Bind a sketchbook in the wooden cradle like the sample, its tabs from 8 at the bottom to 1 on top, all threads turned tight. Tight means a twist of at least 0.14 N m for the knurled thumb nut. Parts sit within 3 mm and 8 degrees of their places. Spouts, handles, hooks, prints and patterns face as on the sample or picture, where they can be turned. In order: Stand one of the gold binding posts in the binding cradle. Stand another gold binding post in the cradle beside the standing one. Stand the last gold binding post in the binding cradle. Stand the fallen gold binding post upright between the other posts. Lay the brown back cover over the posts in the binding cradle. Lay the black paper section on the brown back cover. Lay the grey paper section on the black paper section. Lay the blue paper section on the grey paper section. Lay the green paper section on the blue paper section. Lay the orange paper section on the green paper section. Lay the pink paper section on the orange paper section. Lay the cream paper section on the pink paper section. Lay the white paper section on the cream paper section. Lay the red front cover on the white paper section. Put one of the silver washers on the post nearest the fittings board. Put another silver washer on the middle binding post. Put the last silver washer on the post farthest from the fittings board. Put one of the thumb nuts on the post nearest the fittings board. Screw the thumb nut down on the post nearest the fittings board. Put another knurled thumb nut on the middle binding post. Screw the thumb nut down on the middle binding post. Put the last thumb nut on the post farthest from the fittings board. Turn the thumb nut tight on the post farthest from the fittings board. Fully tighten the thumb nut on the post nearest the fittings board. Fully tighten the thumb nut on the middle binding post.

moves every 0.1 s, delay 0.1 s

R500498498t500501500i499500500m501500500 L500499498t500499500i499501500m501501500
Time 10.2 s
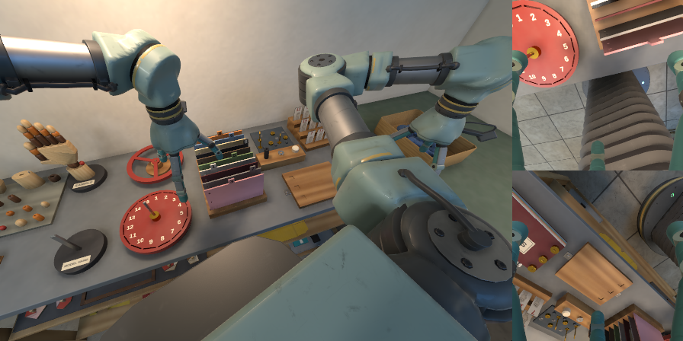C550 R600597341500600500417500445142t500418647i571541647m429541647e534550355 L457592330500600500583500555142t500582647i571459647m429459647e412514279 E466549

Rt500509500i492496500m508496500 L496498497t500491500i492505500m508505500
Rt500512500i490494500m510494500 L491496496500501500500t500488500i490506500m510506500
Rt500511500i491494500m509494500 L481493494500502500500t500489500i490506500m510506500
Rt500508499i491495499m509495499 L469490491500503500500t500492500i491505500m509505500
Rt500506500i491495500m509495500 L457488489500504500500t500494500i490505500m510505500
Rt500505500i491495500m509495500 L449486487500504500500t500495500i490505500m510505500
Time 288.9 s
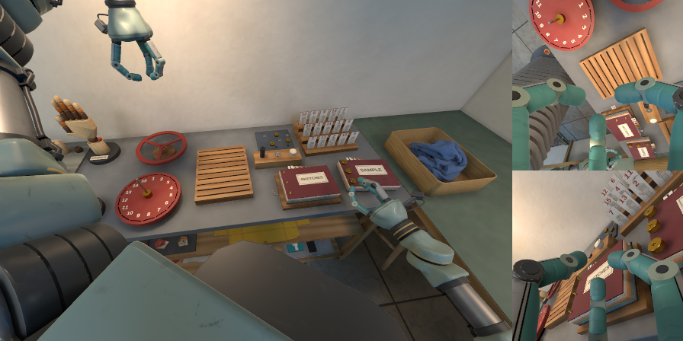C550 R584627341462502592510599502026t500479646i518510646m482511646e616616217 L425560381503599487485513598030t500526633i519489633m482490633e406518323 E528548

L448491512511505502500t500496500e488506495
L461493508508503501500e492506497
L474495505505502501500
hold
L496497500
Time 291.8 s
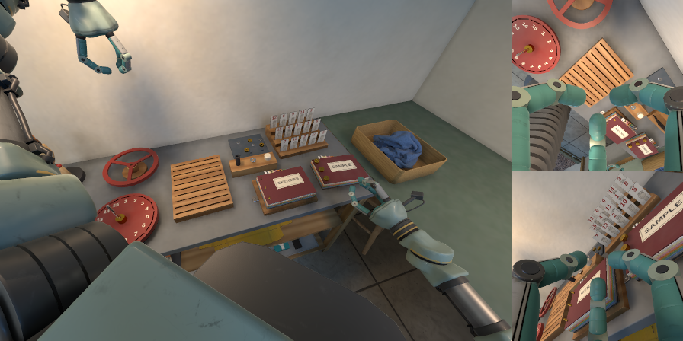C549 R587627343464502593511599501026t500479646i518510646m482511646e617615218 L411557393501600499493501600027t500522633i519489633m482490633e403520326 E528548

B515511423
B515511423
B514511427
B512510432
B511508438
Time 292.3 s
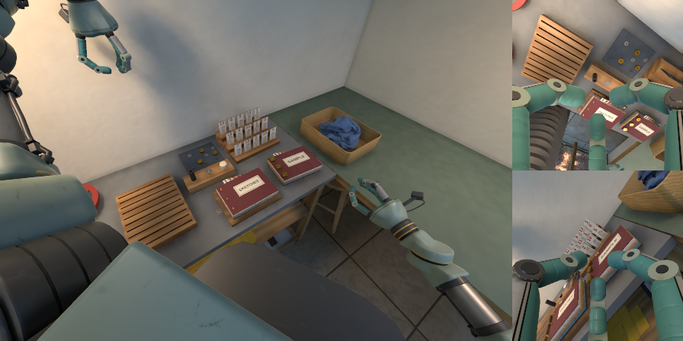C548 R590627343466502594510599501026t500479646i518510646m482511646e616615215 L415557397500600499495501600027t500522633i519489633m482490633e407519333 E528548

B510507447
B508506458
B505505471
B503503484
hold
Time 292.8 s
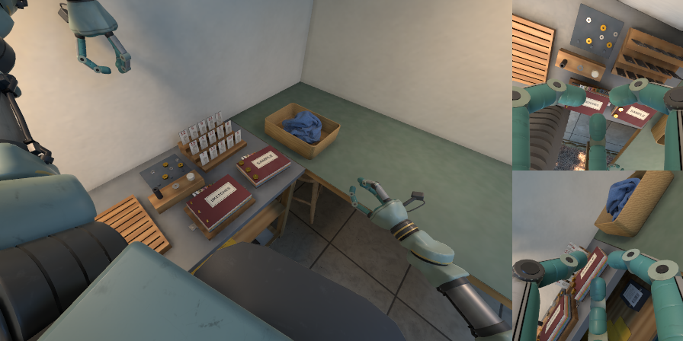C548 R583624347462502592510599502026t500479646i518510646m482511646e615612223 L405554393500600499491501600027t500522633i519489633m482490633e398517326 E528548

hold
hold
hold
hold
hold
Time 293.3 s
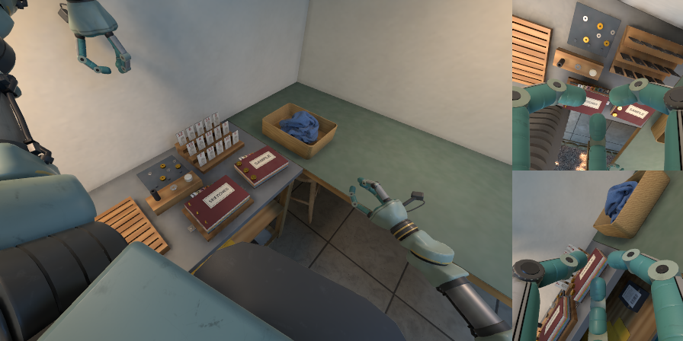C548 R582624348461502592510599502026t500479646i518510646m482511646e616612224 L404554392501600500490500599027t500522633i519489633m482490633e398517325 E528548

hold
hold
hold
hold
hold
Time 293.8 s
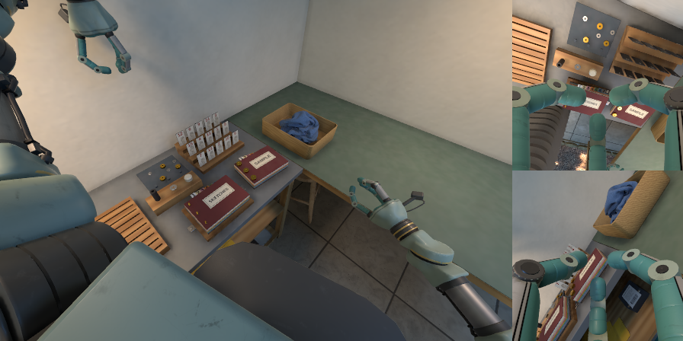C548 R586627346460502592510599502026t500479646i518510646m482511646e621615222 L408556389501600500489501599027t500522633i519489633m482490633e402519322 E528548

L501506498
L500516498
L500532498
L500546498
L500557498
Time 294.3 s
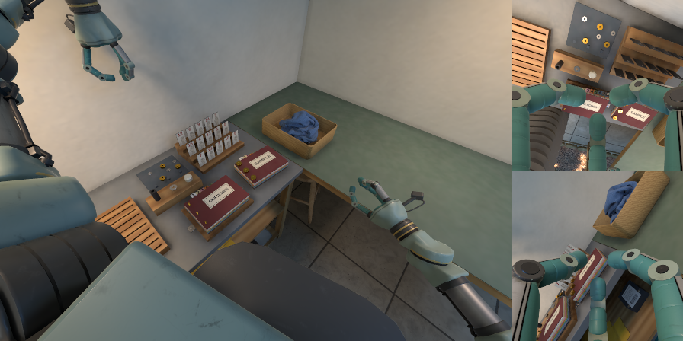C548 R586627346460502592510599502026t500479646i518510646m482511646e620615222 L408563389500600499489501599027t500522633i519489633m482490633e400523322 E528548

L499562498
L499564498
L500564498
L500564498501501500500
L500564498
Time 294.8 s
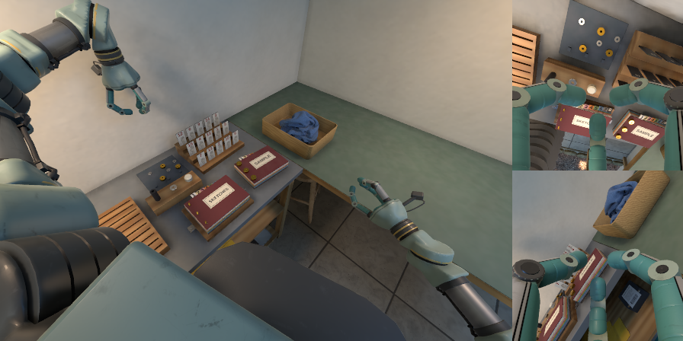C548 R586627346460502592510599502026t500479646i518510646m482511646e621615222 L408591389500600499489501599027t500522633i519489633m482490633e394537320 E528548

L500564498
L499564498
L499564498
L499564499
L500564499
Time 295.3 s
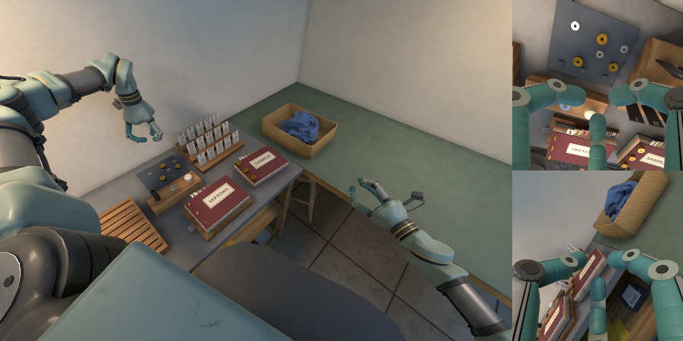C548 R586627346460502592510599502026t500479646i518510646m482511646e621615222 L407622389500600499490500600027t500522633i519489633m482490633e393549321 E528548

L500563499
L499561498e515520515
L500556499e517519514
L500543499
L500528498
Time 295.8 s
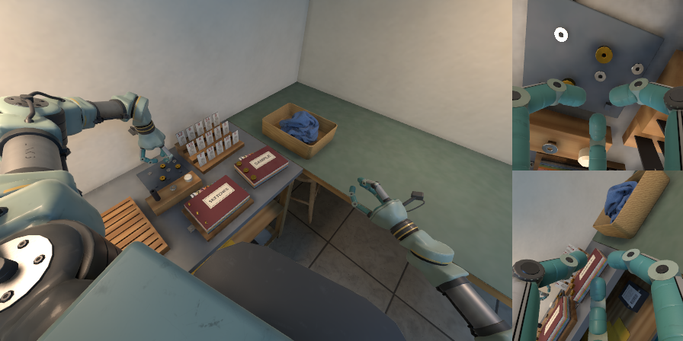C548 R586627346460502592510599502026t500479646i518510646m482511646e621615222 L407645389500600499490501600027t500522633i519489633m482490633e397556325 E528548

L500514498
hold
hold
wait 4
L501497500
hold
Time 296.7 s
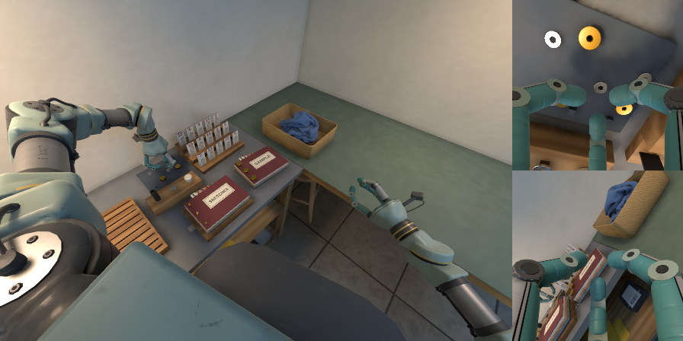C548 R586627346460502592510599502026t500479646i518510646m482511646e620615222 L407651389500600500490500600027t500522633i519489633m482490633e399559327 E528548

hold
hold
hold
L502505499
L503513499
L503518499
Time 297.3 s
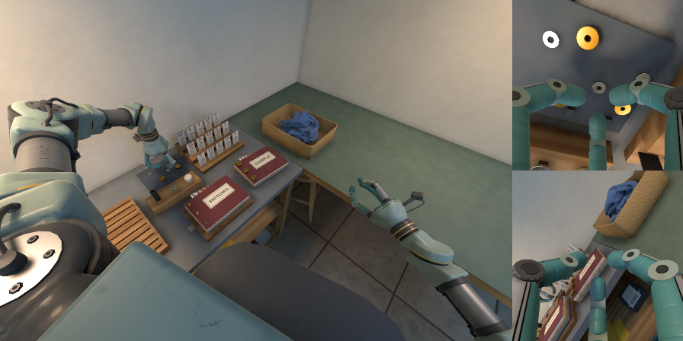C548 R586627346460502592510599502026t500479646i518510646m482511646e620615222 L407653389500600500490500600027t500522633i519489633m482490633e400560327 E528548

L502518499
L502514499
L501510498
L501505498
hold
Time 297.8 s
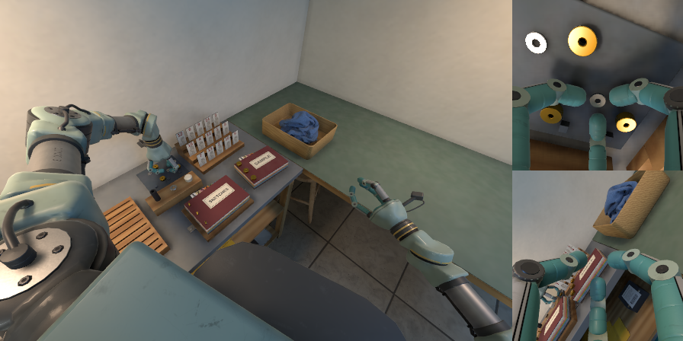C548 R586627346460502592510599502026t500479646i518510646m482511646e620615222 L408660389500600500490500600027t500522633i519489633m482490633e403564329 E528548

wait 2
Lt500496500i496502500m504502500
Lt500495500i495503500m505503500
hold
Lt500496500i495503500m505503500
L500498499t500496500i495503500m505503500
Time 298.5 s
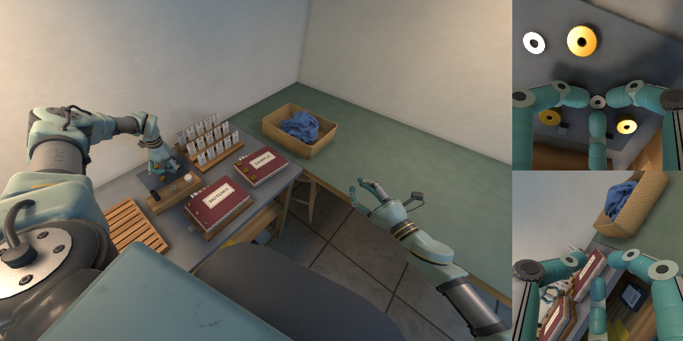C548 R586627346460502592510599502026t500479646i518510646m482511646e620615222 L408660389500600500490500600017t500517633i514492633m486492633e403564329 E528548

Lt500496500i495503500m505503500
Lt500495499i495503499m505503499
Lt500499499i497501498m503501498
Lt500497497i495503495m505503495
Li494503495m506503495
